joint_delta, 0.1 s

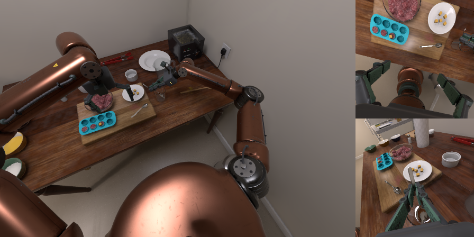R joints 66 62 -45 97 104 -51 -29, 754 -134 117, 32 74 -59, 92 -39 0, 9. L joints 114 52 -70 101 113 -99 76, 595 75 265, 0 0 -100, 0 -100 0, 138. Torso joints 258. Camera 167 -29 758, 43 -21 -88, -44 -90 0

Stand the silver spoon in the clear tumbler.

R500500500500500500500492
